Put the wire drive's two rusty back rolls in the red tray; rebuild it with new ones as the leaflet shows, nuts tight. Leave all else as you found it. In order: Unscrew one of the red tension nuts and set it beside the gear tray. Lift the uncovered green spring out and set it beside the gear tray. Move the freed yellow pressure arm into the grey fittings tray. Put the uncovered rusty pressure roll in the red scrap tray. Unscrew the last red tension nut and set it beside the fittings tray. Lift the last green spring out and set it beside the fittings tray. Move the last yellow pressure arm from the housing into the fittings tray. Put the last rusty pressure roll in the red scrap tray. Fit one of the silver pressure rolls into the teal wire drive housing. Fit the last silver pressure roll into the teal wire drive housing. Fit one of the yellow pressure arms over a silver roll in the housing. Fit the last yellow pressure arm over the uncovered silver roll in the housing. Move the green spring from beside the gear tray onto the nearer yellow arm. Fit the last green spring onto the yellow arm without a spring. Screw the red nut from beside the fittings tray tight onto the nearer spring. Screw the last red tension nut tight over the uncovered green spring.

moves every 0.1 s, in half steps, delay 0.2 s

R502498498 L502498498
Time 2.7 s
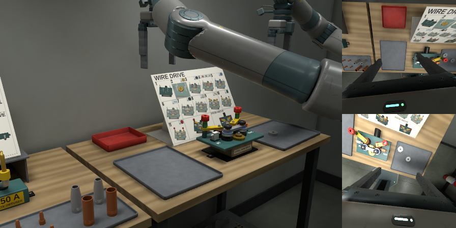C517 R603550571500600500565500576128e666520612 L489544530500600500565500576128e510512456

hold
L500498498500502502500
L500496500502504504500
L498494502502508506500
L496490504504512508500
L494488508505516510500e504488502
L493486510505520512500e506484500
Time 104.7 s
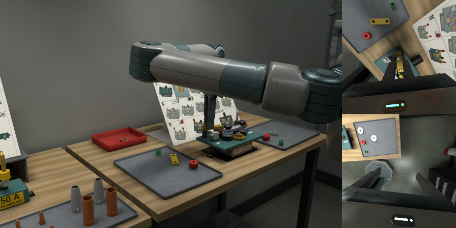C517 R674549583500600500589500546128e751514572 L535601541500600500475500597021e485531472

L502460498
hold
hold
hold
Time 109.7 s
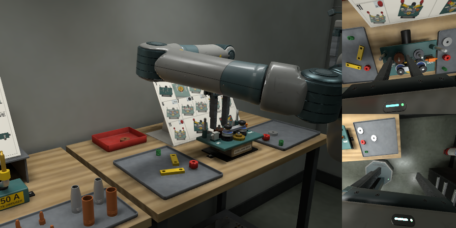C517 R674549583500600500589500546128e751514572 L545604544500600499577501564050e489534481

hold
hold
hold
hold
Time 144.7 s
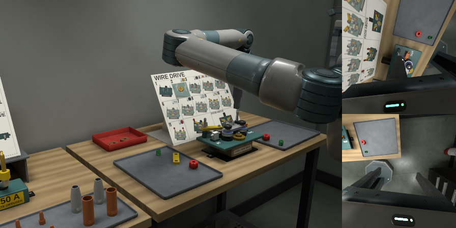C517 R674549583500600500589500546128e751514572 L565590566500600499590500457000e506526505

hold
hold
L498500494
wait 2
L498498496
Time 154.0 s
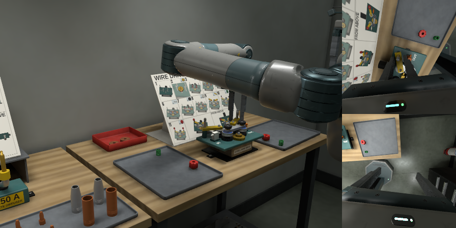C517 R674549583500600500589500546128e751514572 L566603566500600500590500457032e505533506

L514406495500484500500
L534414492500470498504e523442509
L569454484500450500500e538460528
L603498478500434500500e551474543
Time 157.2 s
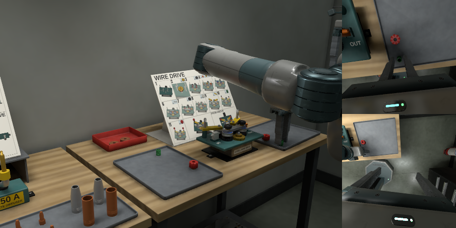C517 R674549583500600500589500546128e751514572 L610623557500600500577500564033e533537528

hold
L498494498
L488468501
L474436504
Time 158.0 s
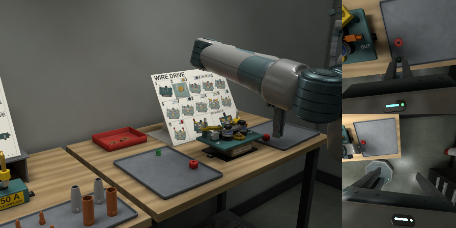C517 R674549583500600500589500546128e751514572 L603612560500600500577500564017e527530524

L379396529
L374404531e440458439
L378422531e449468445
L387444527e457482454
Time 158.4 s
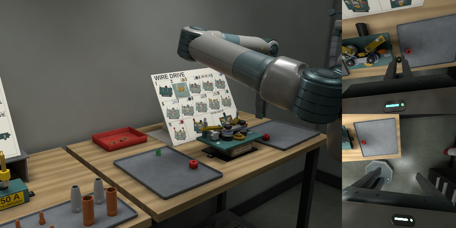C517 R674549583500600500589500546128e751514572 L587596564500600500577500564017e519524516

L413478519e468498468
L443504513
L468512506
hold
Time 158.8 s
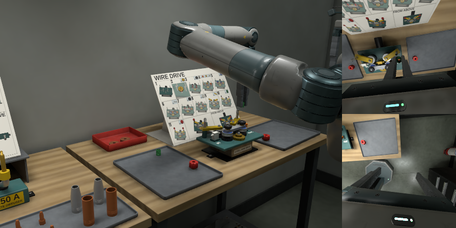C517 R674549583500600500589500546128e751514572 L569588569500600500577500564017e511519508

hold
hold
hold
L500502498
L500504498
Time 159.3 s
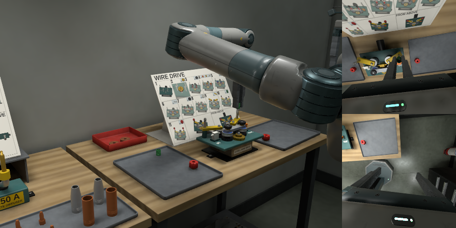C517 R674549583500600500589500546128e751514572 L567590569500600500577501564017e509521507

L500512498
L500522498
L500536496
L500546496
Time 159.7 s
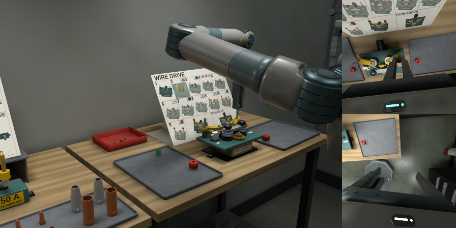C517 R674549583500600500589500546128e751514572 L567591570500600500577501564017e509521507

L500546498
L500538498
L498524498
hold
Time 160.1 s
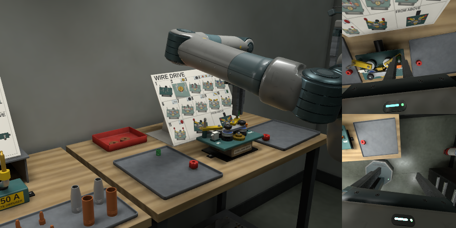C517 R674549583500600500589500546128e751514572 L567598569500600499577501564017e509525508

hold
hold
hold
L500502496500500500514
L500502496500500500512
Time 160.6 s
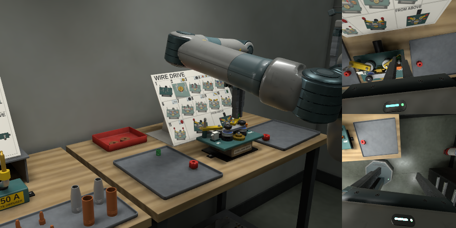C517 R674549583500600500589500546128e751514572 L567600570500600500577500564017e509527508

hold
hold
L500492498
L500468498
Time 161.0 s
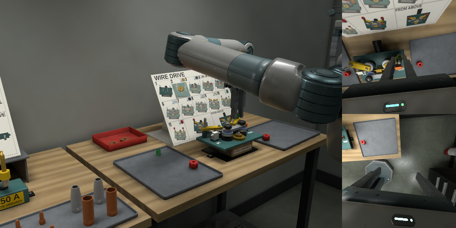C517 R674550583500600500589500546128e751514572 L567601569500600500577500564029e508527508

L496440496
L483428491
L465432480500500500504
L430458462e457480444
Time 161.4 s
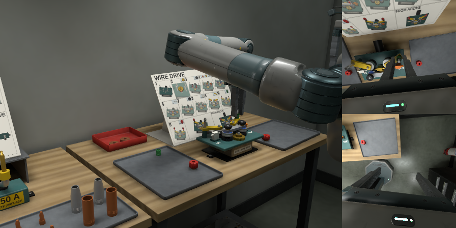C517 R674549583500600500589500546128e751514572 L567597569500600500577500564029e509525508

L397484444e435496420
L374508433e422512400
L366524428e422528394
L366536428500500500500e428534392
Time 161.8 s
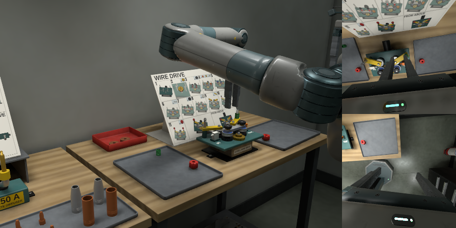C517 R674549583500600500589500546128e751514572 L558589565500600500577500564033e503521499

L368542430e436540396
L368546430e442538391
L368550430e450542397
L370554429e456542396
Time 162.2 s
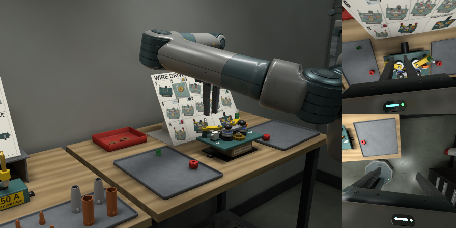C517 R674549583500600500589500546128e751514572 L536594554500600500577500564033e490526481

L372556431e464542404
L372560433e470538406
L374562433e477534413
L386562438
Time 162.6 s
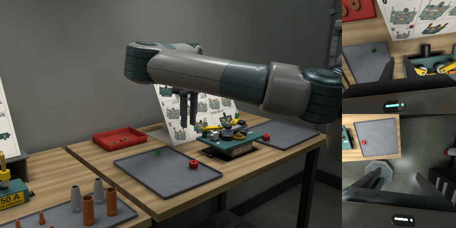C517 R674549583500600500589500546128e751514572 L514603543501600500577500564033e482532464

L403558448
L430554462
L454542475
L477528487
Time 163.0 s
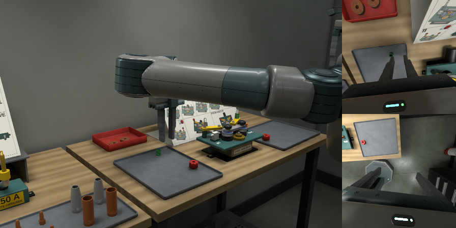C517 R673549582500600500589500546128e751514572 L495613533501600500577500564033e478538450

hold
L498502496
hold
hold
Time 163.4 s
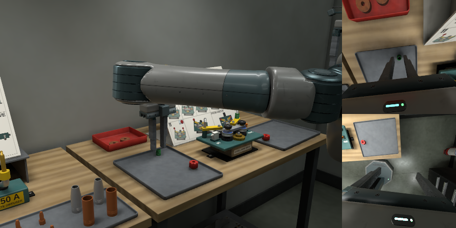C517 R673549583500600500589500546128e751514572 L489619530500600500577500564033e478541446

hold
hold
hold
L504498500
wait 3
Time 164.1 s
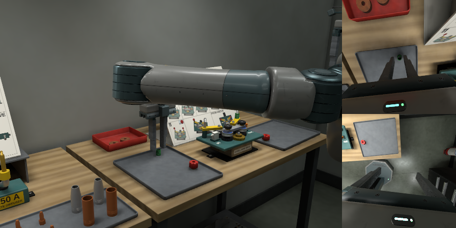C517 R673549582500600500589500546128e751514572 L489619530500600500577500564033e478541446

hold
L502520500
L502538502
L502538502
L500522500500500500467
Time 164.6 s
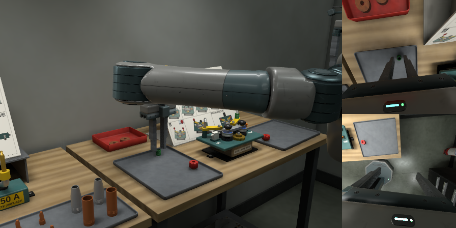C517 R674549582500600500589500546128e751514572 L489621530500600500577500564033e478541446

hold
L502500498
hold
L504494500
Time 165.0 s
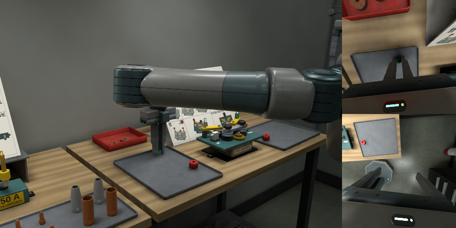C517 R673549583500600500589500546128e751514572 L489625531500600500577500564017e478543447

L514468501
L530436506
L557402513
L581384517e508448534
L601380522e511442543
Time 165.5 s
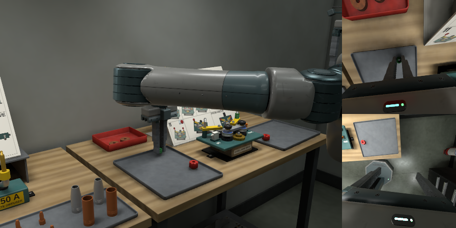C517 R673549583500600500589500546128e751514572 L491621531500600500577500564017e478542447

L612382524e517438559
L620390525e522440569
L624400525
L622420525
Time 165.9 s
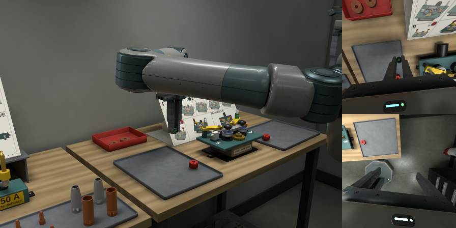C517 R674549582500600500589500546128e751514572 L505602535500600500577500564017e479533453

L611446522
L583482515
L551510509
L524518503
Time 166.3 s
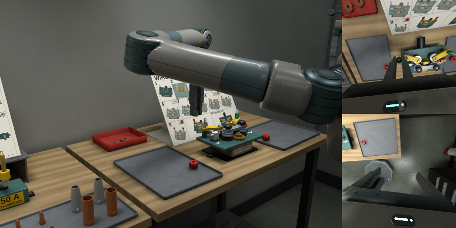C517 R674549583500600500589500546128e751514572 L525588539499600500577501564017e484524465

L510514499
hold
L502500498
hold
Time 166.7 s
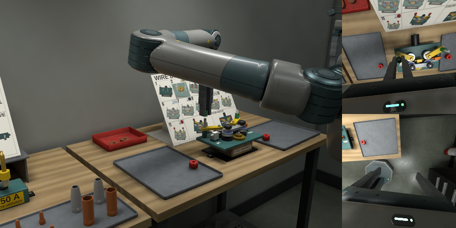C517 R674549583500600500589500546128e751514572 L532590540500600499577500564017e485525469

hold
L500500498
L498504498
L498512498
L500522498
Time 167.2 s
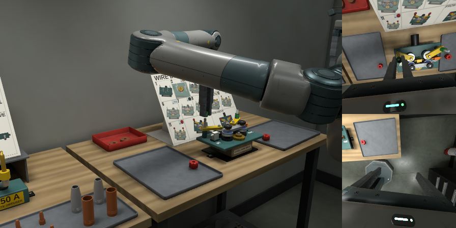C517 R674549583500600500589500546128e751514572 L532590540500600500577500564017e485525469

L500536498e498512502
L502546496
L500546496
L500538498
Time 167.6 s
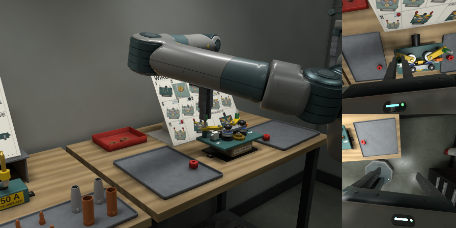C517 R674549583500600500589500546128e751514572 L532594540500600500577500564017e485526469

L500522498
hold
hold
L500500498
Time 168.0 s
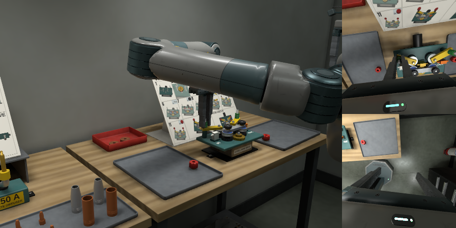C517 R674549583500600500589500546128e751514572 L532600540500600499577500564017e484529470

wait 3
L500500498500500500514
L500500498500500500512
hold
hold
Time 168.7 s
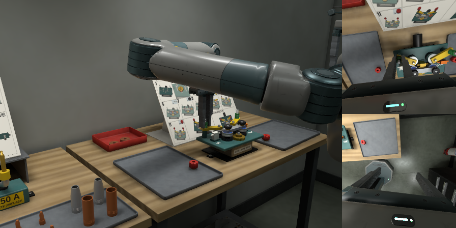C517 R674549583500600500589500546128e751514572 L532601540500600500577500564032e484529470

L502492498
L502468498
L500440496502494500500
L497422488502468500505
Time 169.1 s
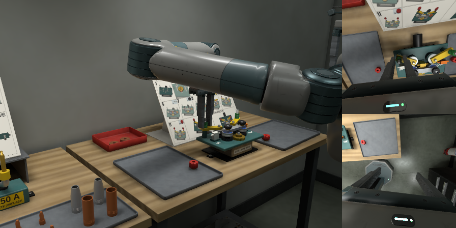C517 R674549583500600500589500546128e751514572 L532600540500600499577500564029e484529470

L493422476500434500504e501456476
L485448455500404500500e493466456
L478480433498384500500e486482439
L475512421498374500500e480502427
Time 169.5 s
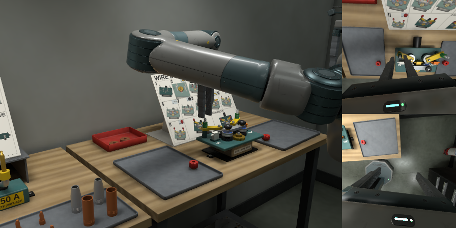C517 R674549583500600500589500546128e751514572 L531589538500600500561500579033e484524467

L473532417500370500505e480514423
L475546421500368500500e482518425
L478554423500366500500
L478560427500366498500
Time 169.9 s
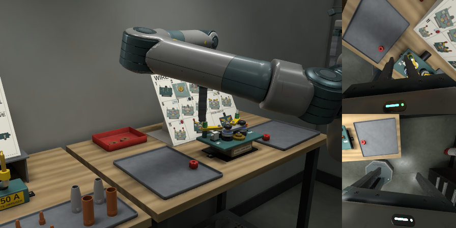C517 R674549583500600500589500546128e751514572 L527591526500600500495500600038e482523456

L478562429500366498500
L480566433500366500500e488536433
L482568437498368500504e491536440
L485572443498370500500e493534446
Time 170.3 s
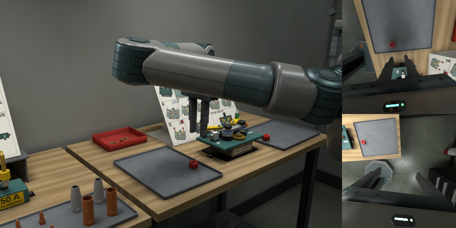C517 R674549583500600500589500546128e751514572 L523601515500600500428500569038e479528443

L485574451500374500497e495536454
L490566463500394500500e498530470
L493554474500418500500
L497534486500450500500
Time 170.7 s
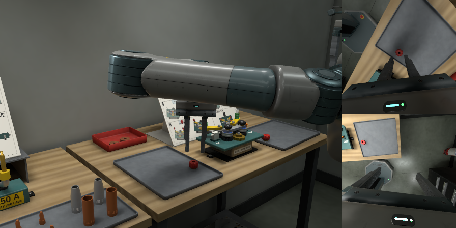C517 R674549583500600500589500546128e751514572 L520613506500600500400500503039e478534434

hold
hold
hold
hold
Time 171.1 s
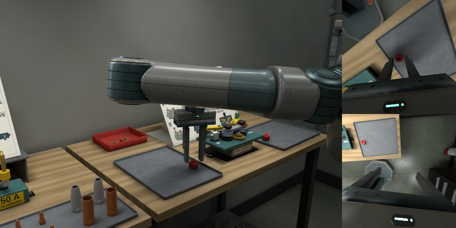C517 R673549583500600500589500546128e751514572 L519619504500600500403500474039e477537431

hold
L502522500
L502540500
L502540500
L502524498500500500461
hold
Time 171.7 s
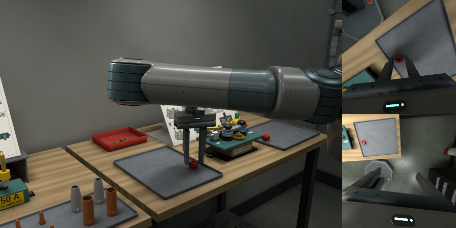C517 R674549582500600500589500546128e751514572 L520621504500600500403500474039e477538432

L502502498
hold
L500498498500496500500
L502474504500476500500
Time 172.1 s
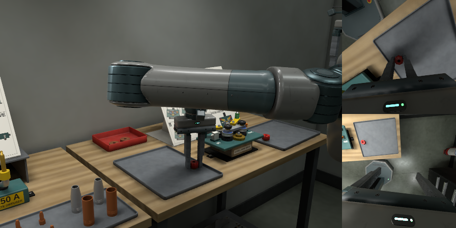C517 R674549582500600500589500546128e751514572 L520624504500600500403500474030e477539432

L505446510500452500500
L510414527500424500500e504458526
L517396543500404500500
L522390561500392500500
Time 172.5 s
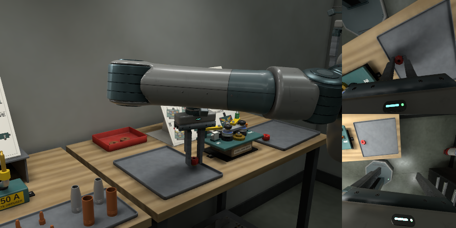C517 R673549583500600500589500546128e751514572 L520620505500600500409500459030e477538432

L526392573500388500500
L529398580498386500500e519432591
L531404588498386500500e526428599
L534412596500386500500
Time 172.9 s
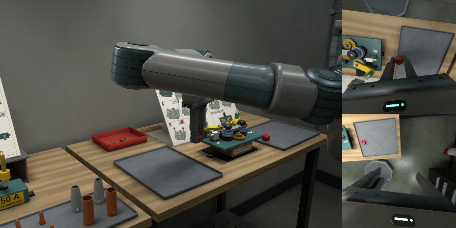C517 R674549583500600500589500546128e751514572 L523602515500600500448501414030e478530441

L536424600500388502500
L533448592500400502500
L529476580500414500500
L519504555502436500500
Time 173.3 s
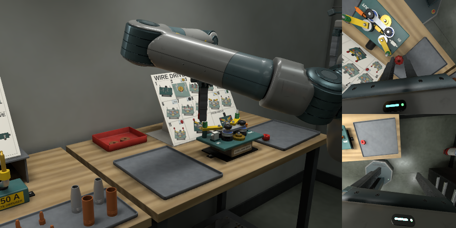C517 R674549583500600500589500546128e751514572 L528589531500600499510499401030e483518457

L510520529502454500500
L505520512502474500500
hold
hold
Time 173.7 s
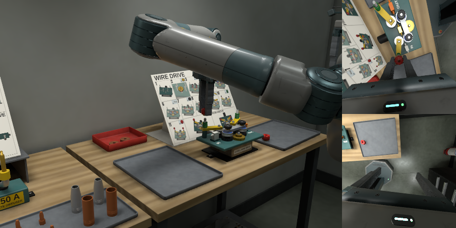C517 R674549583500600500589500546128e751514572 L532589540500600499545499411030e487515467

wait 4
L500500496
hold
L498500496
hold
hold
